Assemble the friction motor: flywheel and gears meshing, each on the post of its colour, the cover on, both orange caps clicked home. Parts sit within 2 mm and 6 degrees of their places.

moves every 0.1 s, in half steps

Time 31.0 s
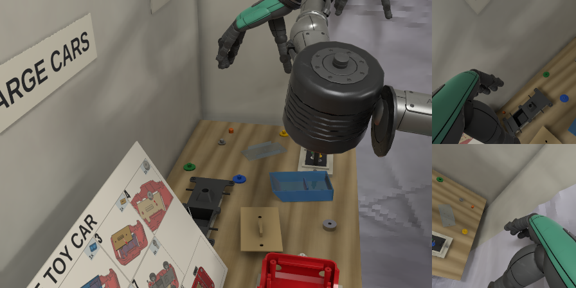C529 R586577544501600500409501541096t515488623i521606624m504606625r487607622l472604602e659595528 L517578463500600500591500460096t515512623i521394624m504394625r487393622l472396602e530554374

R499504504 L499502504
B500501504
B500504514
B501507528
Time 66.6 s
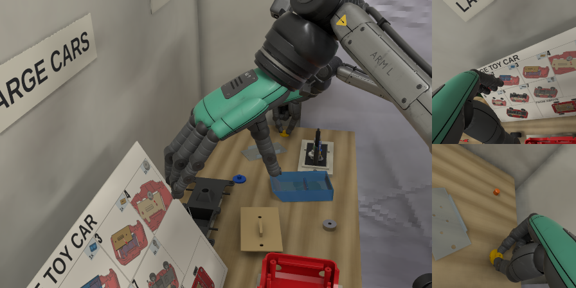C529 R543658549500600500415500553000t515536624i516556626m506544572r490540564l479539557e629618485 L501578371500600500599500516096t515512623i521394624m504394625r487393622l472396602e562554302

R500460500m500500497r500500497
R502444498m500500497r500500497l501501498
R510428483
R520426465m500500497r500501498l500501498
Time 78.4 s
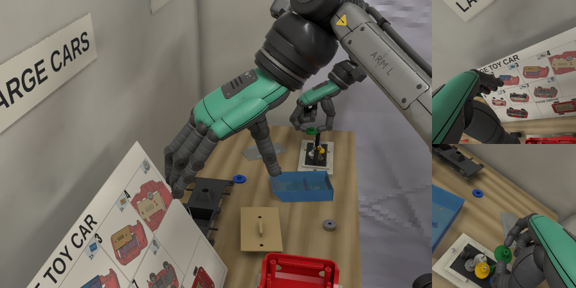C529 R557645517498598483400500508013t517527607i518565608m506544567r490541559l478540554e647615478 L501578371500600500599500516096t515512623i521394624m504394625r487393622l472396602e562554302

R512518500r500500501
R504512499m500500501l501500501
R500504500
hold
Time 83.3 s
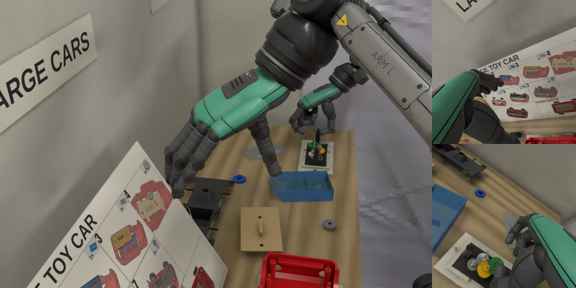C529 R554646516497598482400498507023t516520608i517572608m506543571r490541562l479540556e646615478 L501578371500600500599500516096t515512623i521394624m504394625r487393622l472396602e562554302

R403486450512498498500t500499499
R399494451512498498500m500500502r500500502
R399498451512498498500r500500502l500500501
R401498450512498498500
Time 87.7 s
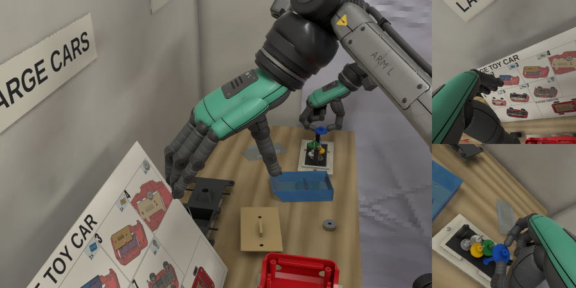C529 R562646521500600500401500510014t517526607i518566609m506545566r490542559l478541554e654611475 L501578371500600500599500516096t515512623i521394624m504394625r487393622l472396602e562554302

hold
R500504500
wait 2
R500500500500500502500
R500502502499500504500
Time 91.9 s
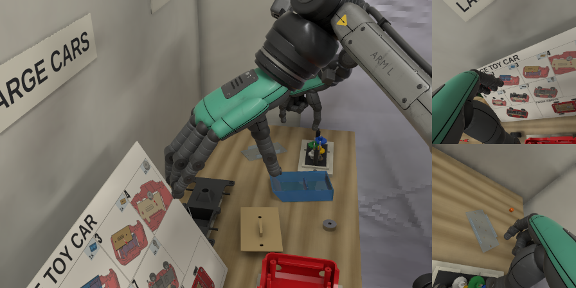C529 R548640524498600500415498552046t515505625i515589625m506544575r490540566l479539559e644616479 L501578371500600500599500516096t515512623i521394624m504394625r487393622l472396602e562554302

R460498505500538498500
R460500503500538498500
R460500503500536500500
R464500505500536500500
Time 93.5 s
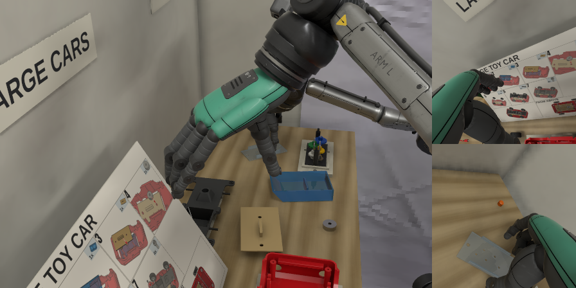C529 R528653526500600500460500592047t515505625i515589625m506544575r490540566l479539559e618624481 L501578371500600500599500516096t515512623i521394624m504394625r487393622l472396602e562554302

hold
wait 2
R498520500t500504500i500495500
R496538501
R498536498t500504500i500495500
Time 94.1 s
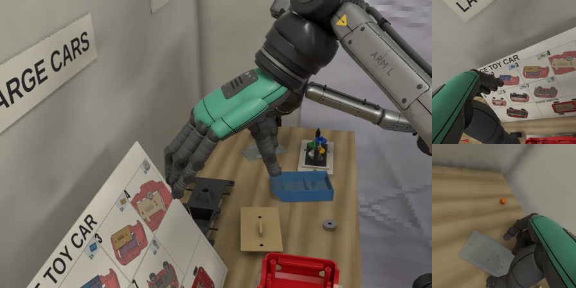C529 R527657526500600500460500592042t515507625i515585625m506544575r490540566l479539559e618625480 L501578371500600500599500516096t515512623i521394624m504394625r487393622l472396602e562554302

R498520498t500504500i500495500
Ri500495500
Rt500503500i500495500
Rt500503500i500495500
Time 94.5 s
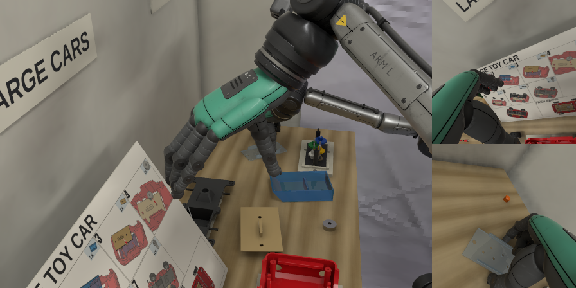C529 R527659526500600500460500592036t515511625i515580625m506544575r490540566l479539559e618625479 L501578371500600500599500516096t515512623i521394624m504394625r487393622l472396602e562554302

Rt500503500i500495500
Rt500504500i500495500
R502498500t500501500i500498500
R502490500t501506499i501494499m500500498r500500498l500500499
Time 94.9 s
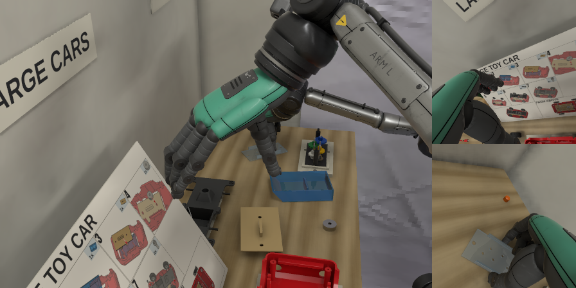C529 R527659526500600500460500592033t515512625i515577626m506544575r490540566l479539559e618625479 L501578371500600500599500516096t515512623i521394624m504394625r487393622l472396602e562554302

R500476500t501509499i501492499m500500497r500500497l500500497
R500452500m500500497e496490517
R504432499t500510499i500491499m500500497r500500497
R520424495500494500500i501491499m500500497r500500497l501500498
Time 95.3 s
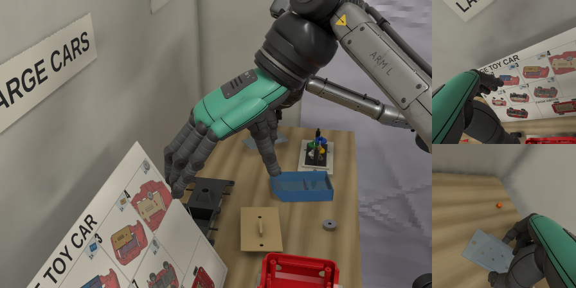C529 R528649526500600500460500591031t515513624i515576625m506544571r491540563l479539556e618623482 L501578371500600500599500516096t515512623i521394624m504394625r487393622l472396602e562554302

R535430489500488500500m500500497l501501498
R539452487500478500500i501490499m500500497r500500497l500501498
R535476489500468500500m500500497l500500498
R535490489500460500500m500500497r499500497l500500498
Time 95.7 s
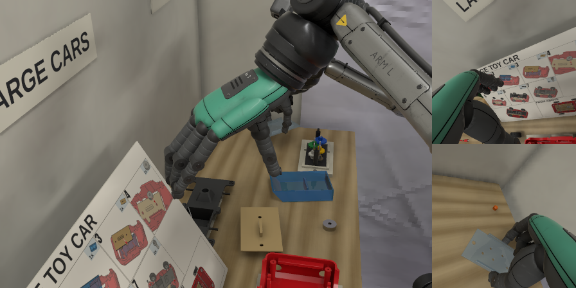C529 R535640523500600501444499583031t515513624i515576626m506544567r491540559l479540554e625622482 L501578371500600500599500516096t515512623i521394624m504394625r487393622l472396602e562554302

R537492489500460500500
R541494487500460500500m500500497r500501498l500501498
R543496486500460500500
R545498486500460500500
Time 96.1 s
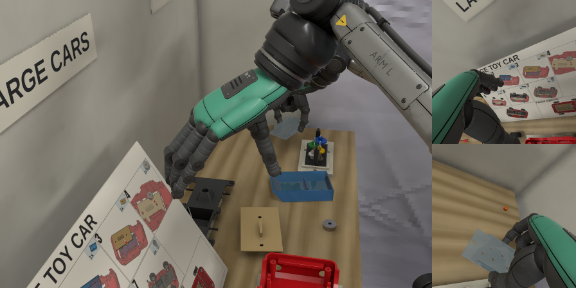C529 R543639521500600501423499563031t515513624i515576626m506544564r491541557l479541552e637619480 L501578371500600500599500516096t515512623i521394624m504394625r487393622l472396602e562554302

R547500486500460500500m500501499r499501499l500501499
R549500486500460500500
R549500486500460498500
R545500486500462498500r500502499
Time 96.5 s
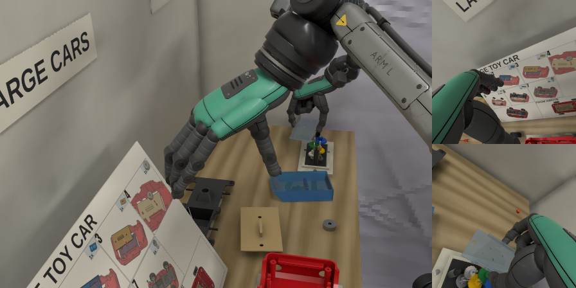C529 R553639518500600501408500539032t515513624i515576626m506545563r490541556l478542551e648615476 L501578371500600500599500516096t515512623i521394624m504394625r487393622l472396602e562554302

R539500489500466500500
R531502492500472500500
R523504493500478500500
R516508496498488500500
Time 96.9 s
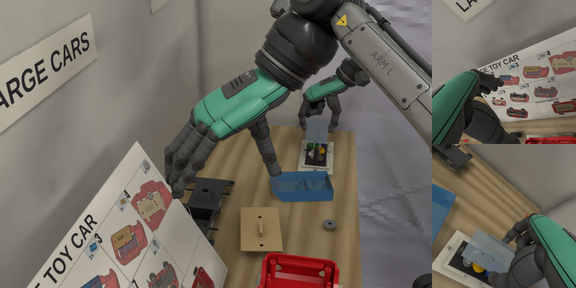C529 R559640516500600501402500521032t515513624i515576626m506545563r490543556l478542551e654611474 L501578371500600500599500516096t515512623i521394624m504394625r487393622l472396602e562554302

R510512497
hold
hold
R500500500
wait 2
R498502498
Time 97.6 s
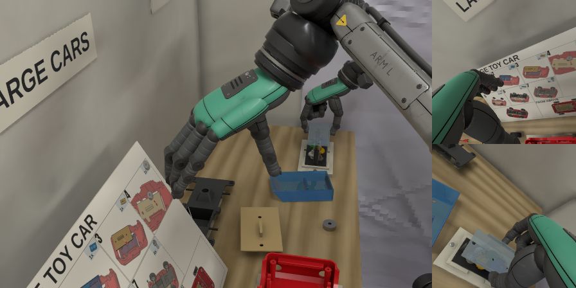C529 R560641516500600500402500521032t515513624i515576626m506545563r490543556l478542551e655611473 L501578371500600500599500516096t515512623i521394624m504394625r487393622l472396602e562554302

R494506499498498498500
R496508501
R498508500498500500500
R500508500
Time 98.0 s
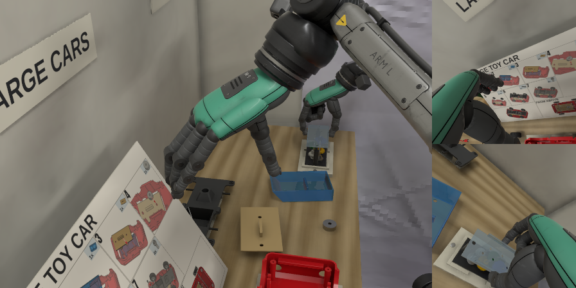C529 R559643516500600499402500520032t515513624i515576626m506545563r490543556l478542551e654612474 L501578372500600500599500516096t515512623i521394624m504394625r487393622l472396602e562554302

R500508500
R500508500
R500510500
R500508500
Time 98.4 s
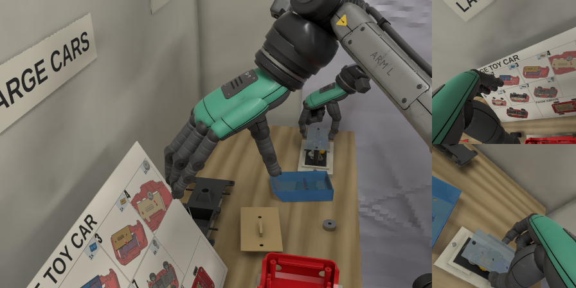C529 R559645516500600498402500521032t515513624i515576626m506545563r490543556l478542551e654612473 L501578371500600500599500516096t515512623i521394624m504394625r487393622l472396602e562554302

R502508500
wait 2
R500500500
hold
Rt500507500i501493499
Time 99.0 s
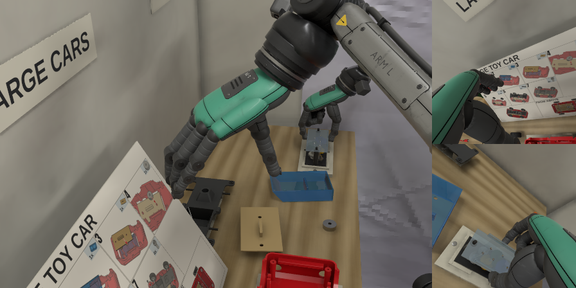C529 R559646515500600498402500521032t515513624i515576626m506545563r490543556l478542551e654612472 L501578371500600500599500516096t515512623i521394624m504394625r487393622l472396602e562554302

Rt500502500i500498500
R500498500t500499500i500501500
R500494500t500499500i500501500
R500488500t500498500i500502500
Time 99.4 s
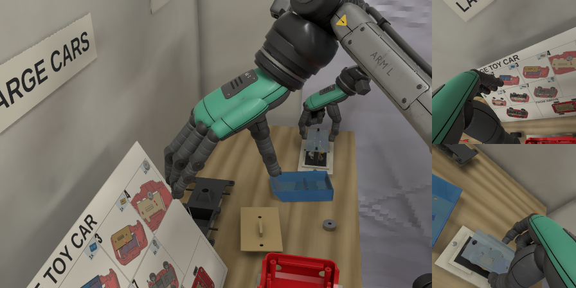C529 R559645515500600498402500521034t515512624i515577626m506545563r490543556l478542551e654612473 L501578371500600500599500516096t515512623i521394624m504394625r487393622l472396602e562554302

R500482500t500498500i500502500
R500480500t500495500i500507500m500500502r500499501l500499501
R500486500t500494500i500509500m500499506r500499502
Rt500497500r500498506l501498505
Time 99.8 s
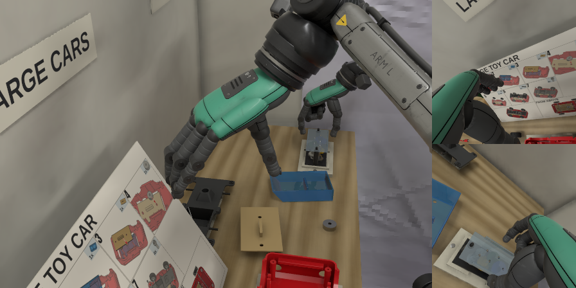C529 R559642516500600499402500521042t515507624i515584626m506544565r490542557l478541552e654612474 L501578371500600500599500516096t515512623i521394624m504394625r487393622l472396602e562554302

R500498500m500500506r500499504l500499503
Rm500500506l501499506
R500498500t500504500i500499500m500500505r500499506l501499505
R500488500t500509500i500493500l501499504
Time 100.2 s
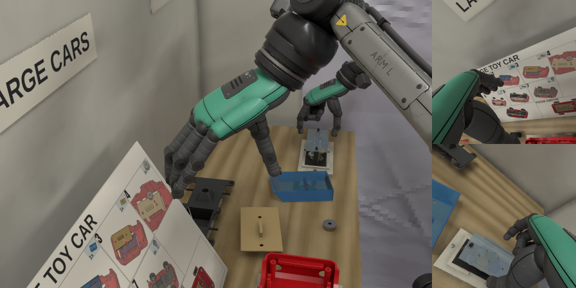C529 R559642516500600498402500521043t515507624i515587626m506544573r490541562l479539558e654612474 L501578371500600500599500516096t515512623i521394624m504394625r487393622l472396602e562554302

R498480498500498500500t500512500i500490500
R486476488502494500500t500511500i500490500
R470480474502490502500t500509500i500489500
R450486456504480503500t501500500i501496500r500500499
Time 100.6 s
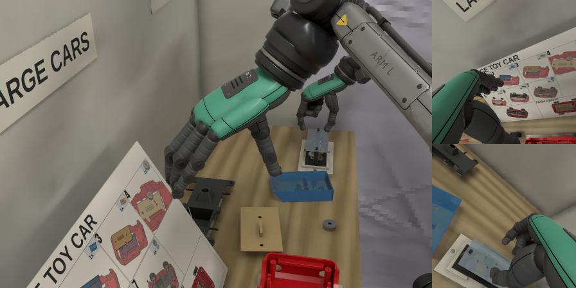C529 R556638513500600499401500517024t515520624i515575626m506544574r490540566l479539559e653611476 L501578371500600500599500516096t515512623i521394624m504394625r487393622l472396602e562554302

R436494446507468505500t501506499i501491498m500500497r500500497l500501498
R425498435509462507500t500502500i500497500m500500501r500501500l500501500
R420500430509462507500t500501500i500497500m500500501l500500501
R418500428509462507500t500504499i500494499m500500499r500501499l500500499
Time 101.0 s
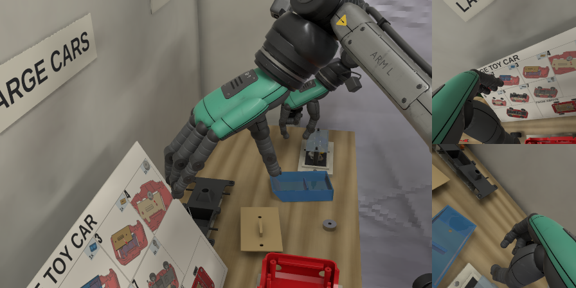C529 R542637501495600504400496493018t515523624i515570625m507543574r490540566l479540559e646612483 L501578371500600500599500516096t515512623i521394624m504394625r487393622l472396602e562554302

R416498430509462507500t500501500i500501500m500500501r500500501l500499501
R416498430509462507500i500502500m500500501
R416498430509462507500
R416500428509462507500
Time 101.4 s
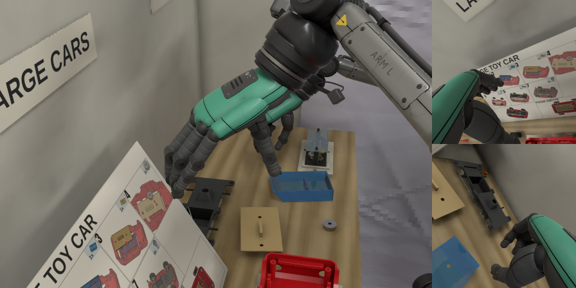C529 R524637487490599509406493466017t515524624i515570625m507544574r490540566l478539560e632612492 L501578371500600499599500516096t515512623i521394624m504394625r487393622l472396602e562554302

R416500428509462507500
R418498428509460507500
R418498430509460507500
R416498430509462509500
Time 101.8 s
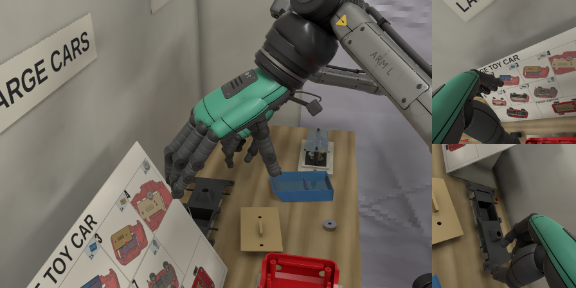C529 R507637473483598512419494441018t515524624i515570625m507544574r490540566l478539560e613608500 L501578371500600499599500516096t515512623i521394624m504394625r487393622l472396602e562554302

R416498430507462509500
R416498430507462507500
R416498430507462507500
R418498432509462507500
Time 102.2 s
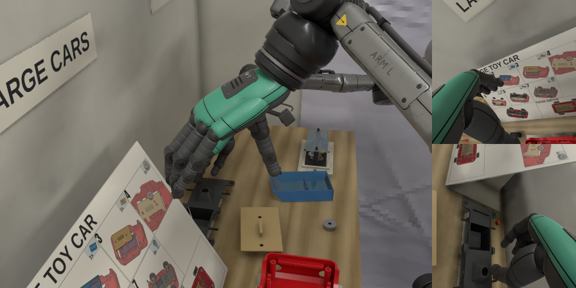C529 R490637459476596513438495422018t515524624i515570625m507544574r490540566l478539560e592604500 L501578371500600499599500516096t515512623i521394624m504394625r487393622l472396602e562554302

R423500435509462509500
R434502442507460509500
R445504451507460507500
R450508456507464507500
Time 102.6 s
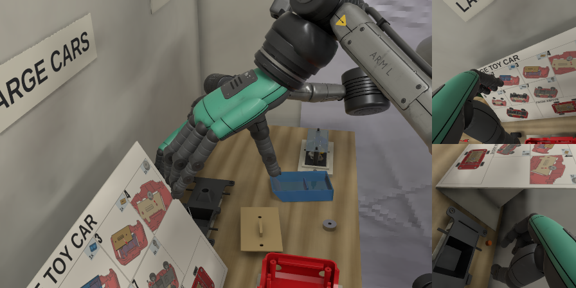C529 R476638447468594511462498407018t515524624i515570625m507544574r490540566l478539560e576605491 L501578371500600499599500516096t515512623i521394624m504394625r487393622l472396602e562554302

R450516458507470505500
R448538456504482503500
R450554458
R468564470
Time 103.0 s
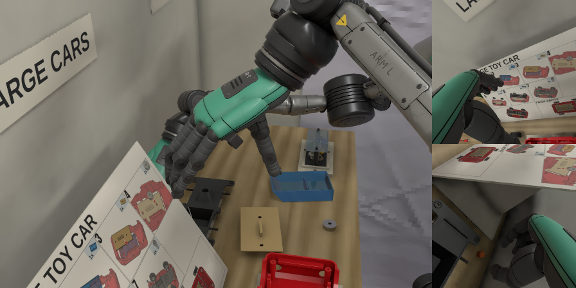C529 R465645439465593509476501403018t515524624i515570625m507544574r490540566l478539560e565606479 L501578371500600499599500516096t515512623i521394624m504394625r487393622l472396602e562554302

R486560488
R498546498
R500528502
R502514500
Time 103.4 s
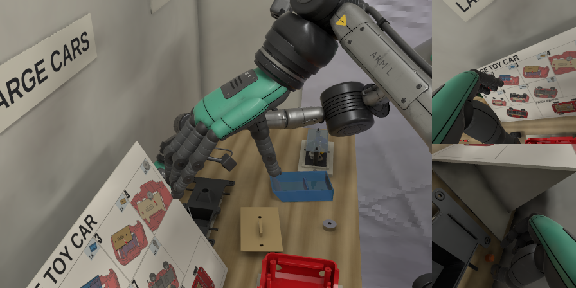C529 R463654437464593509476500403018t515524624i515570625m507544574r490540566l478539560e564608476 L501578372500600500599500516096t515512623i521394624m504394625r487393622l472396602e562554302

hold
hold
hold
hold
hold
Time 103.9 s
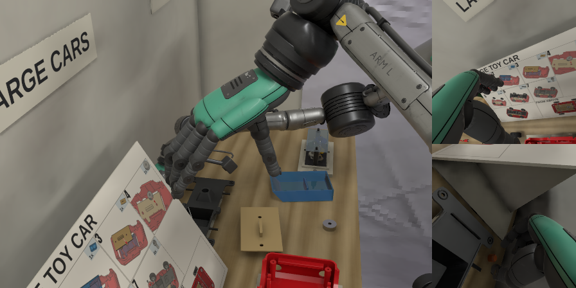C529 R463655437464593509476500403018t515524624i515570625m507544574r490540566l478539560e564609476 L501578371500600500599500516096t515512623i521394624m504394625r487393622l472396602e562554302

R496512503t500504500i500496500
R493524505
R495524505t500504500
R498512502t500504500i500496500
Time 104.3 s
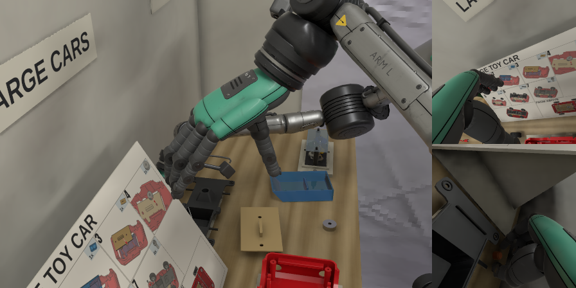C529 R462659438464593509476500403012t515528624i516566625m507544574r490540566l478539560e564609474 L501578371500600500599500516096t515512623i521394624m504394625r487393622l472396602e562554302

R500504500i500496500
Rt500504500i500496500
Rt500503500i500496500
Rt500504500i500496500
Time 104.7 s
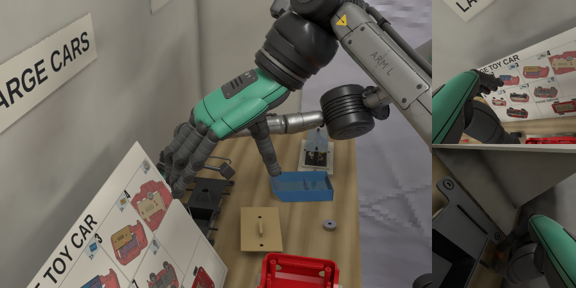C529 R462659438464593509476500403005t515532624i516561625m507544574r490540566l478539560e564609474 L501578371500600500599500516096t515512623i521394624m504394625r487393622l472396602e562554302

Rt499504500i500496500
Rt500504500i501495500
Rt500502499i500497499r500500499l500501499
R500498500t501506498i501493498m500500497r500500497l501501498
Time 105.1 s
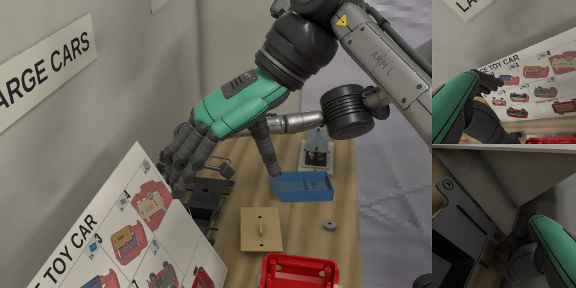C529 R462659438464593509476500403003t515533624i516559626m507544574r490540566l478539559e564609474 L501578371500600500599500516096t515512623i521394624m504394625r487393622l472396602e562554302

R500490500l501500497
R500478500t501508498i501493498m500500497r500500497l501500497
R502456500m500500497r500500497
R506438503m500500497r500500497l500500498
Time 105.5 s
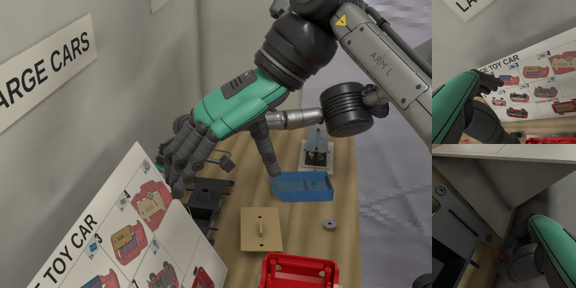C529 R462653438464593509476500403002t515534624i516558625m507544570r490540562l479539556e564608475 L501578371500600500599500516096t515512623i521394624m504394625r487393622l472396602e562554302

R522424517m500500497r500500497l500500498
R545426532
R569444547m500500497r500501498l500501498
R584468558
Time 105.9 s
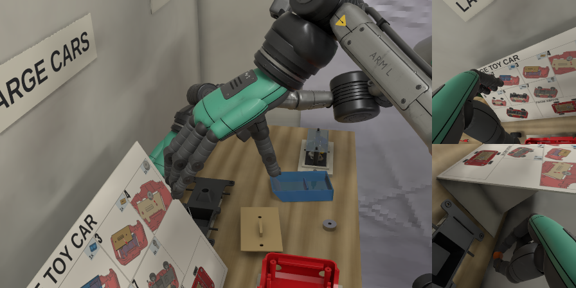C529 R473641445464593510475500403002t515534624i516558625m507544567r490541559l479540554e570606485 L501578371500600500599500516096t515512623i521394624m504394625r487393622l472396602e562554302

R593486564
R593494566500498498500m500501498r499501498l500501499
R593500564
R593502564e596472554
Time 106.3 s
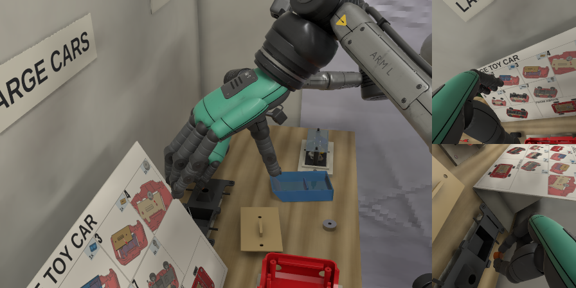C529 R491639458464593509476500403003t515534624i516558625m507545565r490542558l478541553e588601500 L501578372500600500599500516096t515512623i521394624m504394625r487393622l472396602e562554302

R595502564500498500500e600478541
R593500564e602492523
R593500564500498498500
R593502566
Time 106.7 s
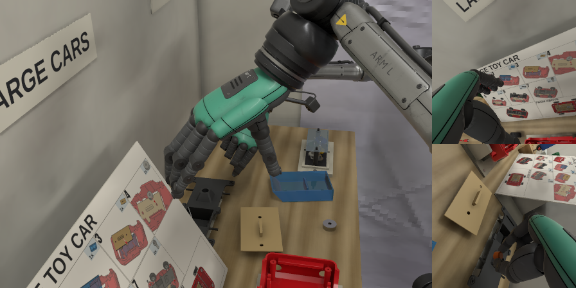C529 R510639471463593508477500403003t515534624i516558625m507545565r490542557l478541553e609600505 L501578371500600500599500516096t515512623i521394624m504394625r487393622l472396602e562554302

R594504568
R594502568
R594502568
R593502566502498498500
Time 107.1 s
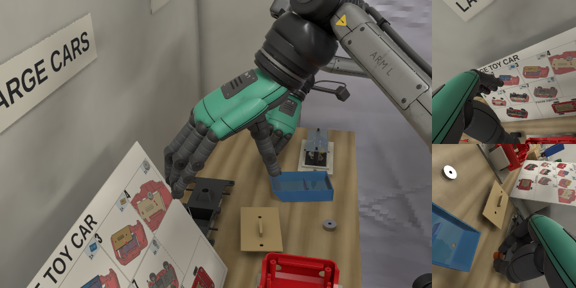C529 R529639484463593508478500403003t515534624i516558625m507545565r490542557l478541553e628603500 L501578371500600500599500516096t515512623i521394624m504394625r487393622l472396602e562554302

R593502566
R593502566
R589502565e567492469
R582502560e557488474
